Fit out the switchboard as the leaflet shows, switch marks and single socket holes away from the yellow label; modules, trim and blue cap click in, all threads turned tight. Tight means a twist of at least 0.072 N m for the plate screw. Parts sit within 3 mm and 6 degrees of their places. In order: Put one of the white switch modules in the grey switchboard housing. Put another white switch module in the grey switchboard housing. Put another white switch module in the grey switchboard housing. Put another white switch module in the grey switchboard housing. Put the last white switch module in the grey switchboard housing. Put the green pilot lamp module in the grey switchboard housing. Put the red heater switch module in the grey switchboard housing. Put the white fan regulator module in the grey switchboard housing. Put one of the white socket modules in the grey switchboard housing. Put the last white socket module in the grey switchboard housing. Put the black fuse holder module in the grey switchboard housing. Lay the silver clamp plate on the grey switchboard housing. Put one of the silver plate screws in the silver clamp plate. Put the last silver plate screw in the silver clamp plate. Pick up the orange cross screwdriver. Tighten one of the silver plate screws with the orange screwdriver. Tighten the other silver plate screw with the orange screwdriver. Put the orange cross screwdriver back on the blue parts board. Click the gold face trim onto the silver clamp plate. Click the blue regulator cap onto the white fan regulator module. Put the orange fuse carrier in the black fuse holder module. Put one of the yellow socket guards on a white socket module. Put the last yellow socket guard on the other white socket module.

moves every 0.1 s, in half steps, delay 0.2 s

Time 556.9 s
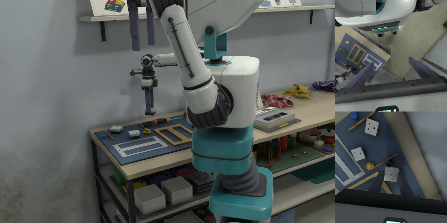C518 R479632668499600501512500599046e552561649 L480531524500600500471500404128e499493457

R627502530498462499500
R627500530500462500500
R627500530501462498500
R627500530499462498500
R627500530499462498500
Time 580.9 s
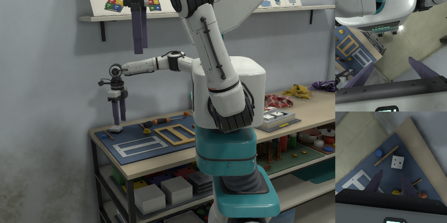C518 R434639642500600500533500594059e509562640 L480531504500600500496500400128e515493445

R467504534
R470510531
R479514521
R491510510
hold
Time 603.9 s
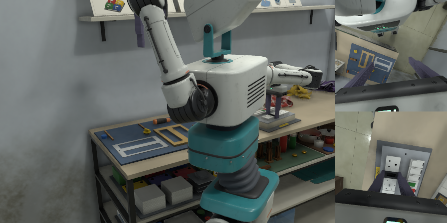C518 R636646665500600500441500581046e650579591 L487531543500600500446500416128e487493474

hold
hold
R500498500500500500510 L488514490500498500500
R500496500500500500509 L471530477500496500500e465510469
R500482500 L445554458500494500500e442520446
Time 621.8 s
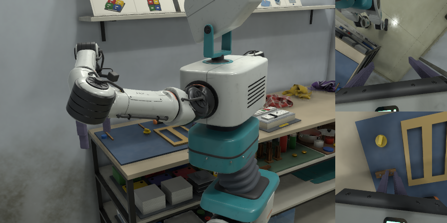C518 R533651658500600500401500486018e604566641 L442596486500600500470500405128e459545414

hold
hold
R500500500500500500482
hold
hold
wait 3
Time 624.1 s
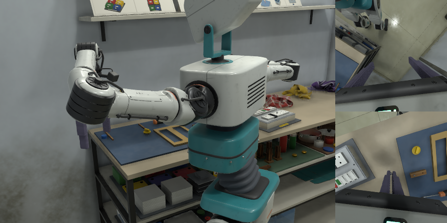C518 R580634660499600500400499496008e640577612 L442597486500600500470500405128e459545414

R617500506501508498500e534492439
R598504507501508498500e521504454
R573516506501506498500
R545524504
R520526502
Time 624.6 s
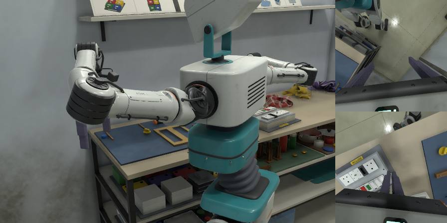C518 R610635662499600500400499504008e649577597 L442596486500600500470500405128e459545414

R506522500
hold
hold
hold
hold
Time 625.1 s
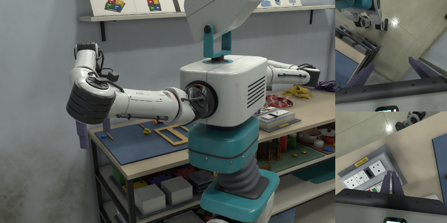C518 R615640662500600500400500504008e649577596 L442596486500600500470500405128e459545414

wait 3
R500510500
R500520500
R500518500
R500510500
R500506500
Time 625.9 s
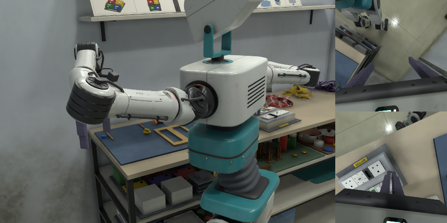C518 R614643662500600500400500504008e649577595 L442596486500600500470500405128e459545414

R500504500
hold
hold
R500500500
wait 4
R500502500
hold
R500504500
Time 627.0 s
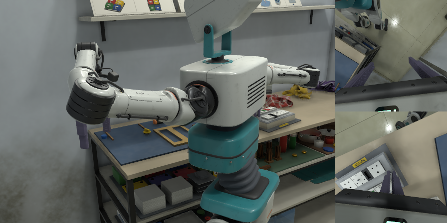C518 R614644662500600500400500504008e649578595 L442596486500600500470500405128e459545414

R500504500
hold
hold
R500504500
R500506500500508500500e498510501
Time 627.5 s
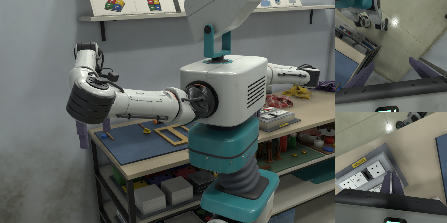C518 R614644662500600500400500504008e649578595 L442596486500600500470500405128e459545414

R500506500500546500500e498512499
R499502502500586500500
R499502502500606500500e498512499
R499502502500610500500
R499502502500608500500e499514498
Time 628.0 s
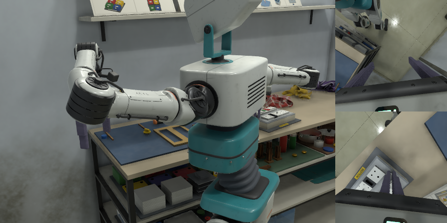C518 R615645662500600500416500555008e649580595 L442597485500600500470500405128e459545414

R500502500502608501500e497520497
R500502500502610501500
R500502500500608500500e496516499
R500502500500608500500
R500502500500608500500e502492499
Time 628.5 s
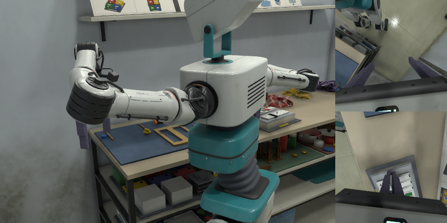C518 R615645662500600500503500600008e648584595 L442596485500600500470500405128e459545414

R500502500500608500500
R500502500500608500500e501504496
R500502500500610500500
R500502500500610500500
R498502499500608500500
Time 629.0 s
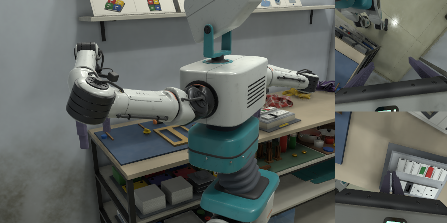C518 R615645662500600500587500549008e648584595 L442597486500600500470500405128e459545414

R498502499500608500500
R498502499500608500500
R498502499500608500500
R498502499500608500500
R498502499500608500500
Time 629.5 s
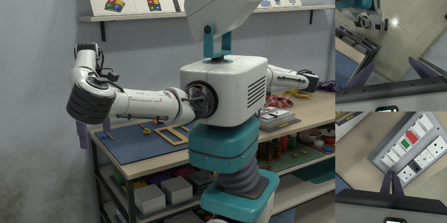C518 R615645662500600500592500460008e648583595 L442596486500600500470500405128e459545414

R498502499500608500500
R498502501500608500500e498510499
R498502501500608500500e502494499
R498502501500602500500
R498502501500562500500
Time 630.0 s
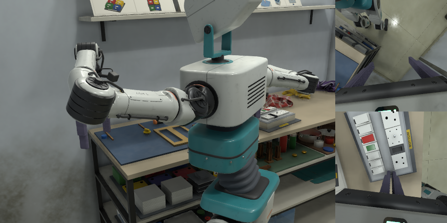C518 R615645662500600500503500400008e648583595 L442597485500600500470500405128e459545414

R498502501499522502500
hold
hold
R498502501500498500510
R498502501500498500505
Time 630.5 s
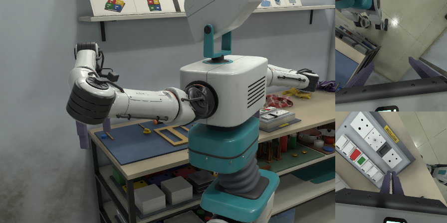C518 R615645662500600500474500403008e648583595 L442596485500600500470500405128e459545414

hold
hold
hold
hold
R500496500
R500484500
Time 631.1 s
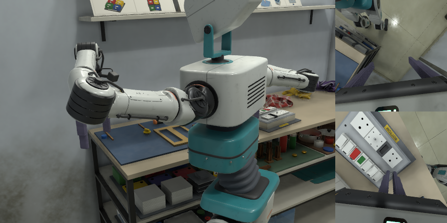C518 R614645662500600500475500403013e648583596 L442596486500600500470500405128e459545414

R500470500500498500500
R492464500500486500500e503480505
R482466499500472500500e501472511
R466480501500450500500
R454494502500430500500
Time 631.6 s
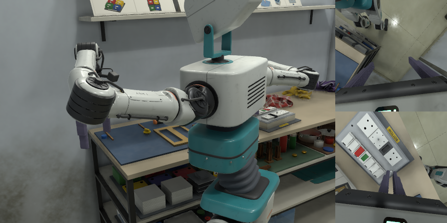C518 R612638662500600500485500401013e648579597 L442596486500600500470500405128e459545414

R446500501500416500500
R441500502500408500500e484496533
R439500502500404500500e481496536
R437500501500404500500e481490536
R439500502499404502500e480492536
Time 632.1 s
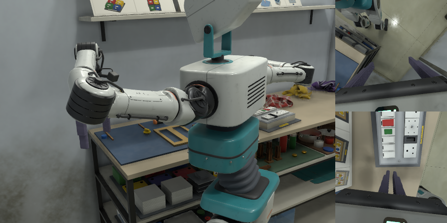C518 R598637663500600500560500420013e645575605 L442596486500600500470500405128e459545414

R437500501499404502500e477492537
R437500501499404502500e475492539
R439500502500404500500e475490537
R439498503502406501500e473490536
R439500502499406502500e471490536
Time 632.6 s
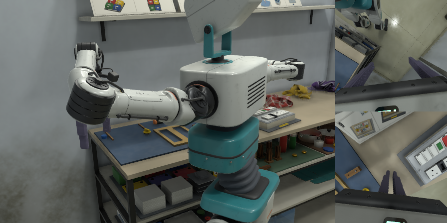C518 R581637663500600500600500499013e638573616 L442596486500600500470500405128e459545414

R437500501499404502500e466488538
R437500503500404500500e464490538
R439500502500404500500
R439500502499404502500
R439500502499406502500
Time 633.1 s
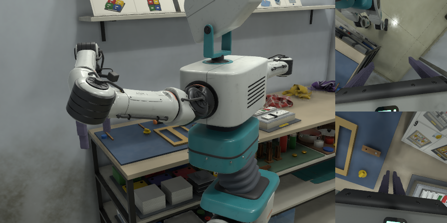C518 R565637663501600500569500572013e631570624 L442597486500600500470500405128e459545414

R441504502502408501500
R449520502502422501500
R460536501500438500500
R475536501499460502500
R487530501499480502500
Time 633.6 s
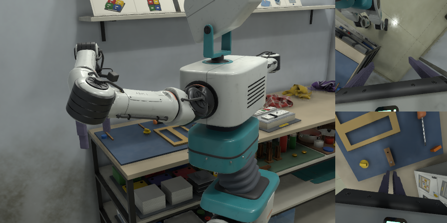C518 R549641664501600500490500599013e618567634 L442596486500600500470500405128e459545414

R496516499
hold
R500500500
hold
hold
R484508498500500500506
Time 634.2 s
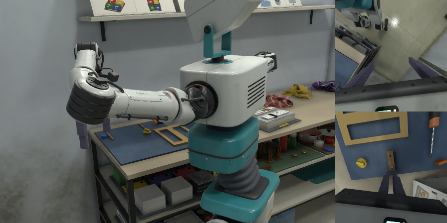C518 R548645664500600500481500598013e616567635 L442596486500600500470500405128e459545414

R471516494
R474526495
R486530498
R494520500
hold
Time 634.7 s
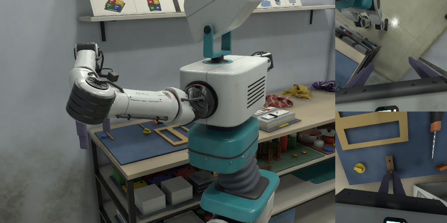C518 R543650663500600500481500598013e611567638 L442597486500600500470500405128e459545414

hold
hold
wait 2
R500500500500498500482
hold
R500500500500500500500
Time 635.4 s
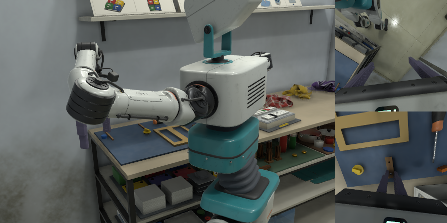C518 R542651663500600500480500598019e611567638 L442596486500600500470500405128e459545414

hold
hold
hold
R500492500
R500476500
R496452499500498500500
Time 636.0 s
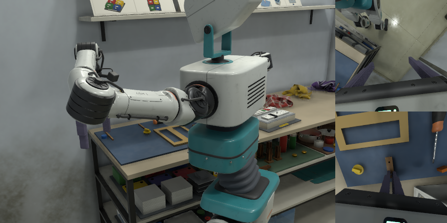C518 R542651663500600500480500598008e611567638 L442596486500600500470500405128e459545414

R491426495500492500500
R472424488500478500500
R446442477501458498500
R420466467501436498500e432478527 Le500500500
R397486459500418500500
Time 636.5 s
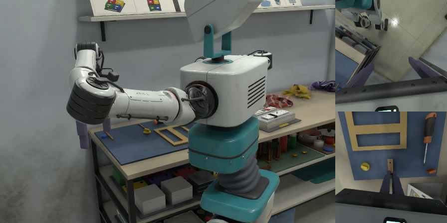C518 R536634660500600500463500593008e608565639 L442596486500600500470500405128e459545414

R384494453500408500500
R382502448500406500500
R381500452499406502500
R383500452499406502500
R381500450499404502500
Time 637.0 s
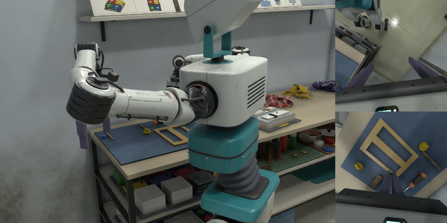C518 R506633648501600500406501534008e580560645 L442596486500600500470500405128e459545414

R383502450499404502500e380492483
R383500452499406502500
R383498452501406502500
R386500453501408502500
R395502458501416502500
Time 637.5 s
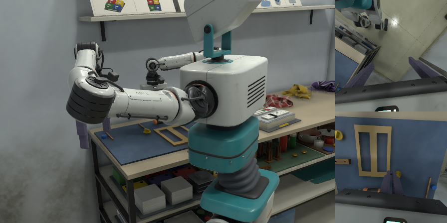C518 R473633634501600499415500448008e548560640 L442596486500600500470500405128e459545414

R418508466501434502500
R448516479501456502500
R473516492501476502500
R490510499
hold
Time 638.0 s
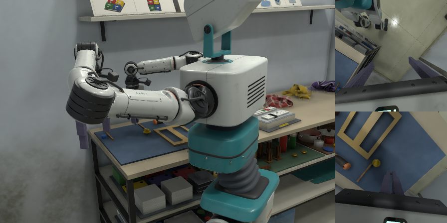C518 R455635626500600500453500412008e530562630 L442597485500600500470500405128e459545414

R500500500500500500500
hold
hold
B500500502
B500500509
B500500518
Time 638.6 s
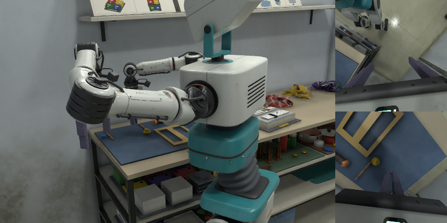C518 R454636626500600500455500411008e529563629 L442596485500600500470500405128e459545414

B500500527
R499500498 L501500498 B500500536
L501500498 B500500545
B500500552
B500500559
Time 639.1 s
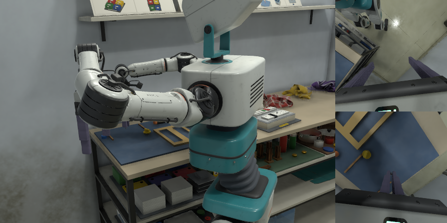C518 R441636614500600500465500406008e515563625 L445596472500600500481500402128e471545404

L501500498 B500500565
R498498499 B500500571
R499498498 B500500575
L500500500500498500500 B500500577
B500500579
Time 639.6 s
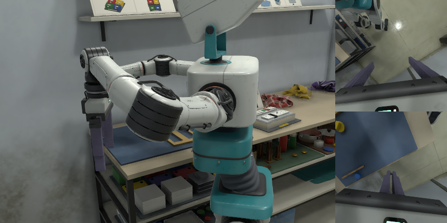C518 R419635581500600500490500401008e488563611 L459596446500600500507500400128e501545385

B500500581
B500500581
B500500579
B500500576
B500500572
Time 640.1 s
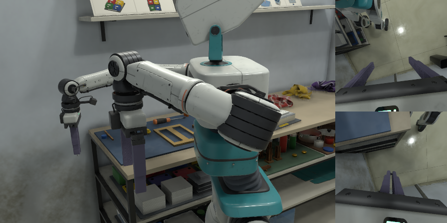C518 R404635537500600500520500402008e461563585 L483597419500600500537500407128e541545375

B500500568
B500500563
B500500556
R499500502 B500500549
B500500541
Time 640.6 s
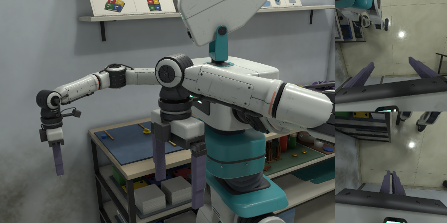C518 R402635498500600500544500410008e445563559 L508597404500600500559500419128e575545376

B500500533
R499500502 B500500524
L498500501 B500500514
R499500504 L498500501501502498500 B499500505
B493500500
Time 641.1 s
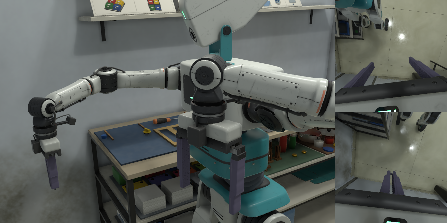C518 R404635481500600500554500416008e440563547 L520597399500600500568500427128e590545379

L500500500500500500500 B482500499
B469500500
B458500500
B449500500
R500500500 B443500500
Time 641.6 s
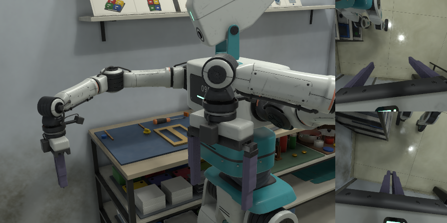C518 R415636487500600500554500416008e451563553 L530597405500600500568500426128e601545384

B438500499
B436500499
B436500499
B439500500
B444500500
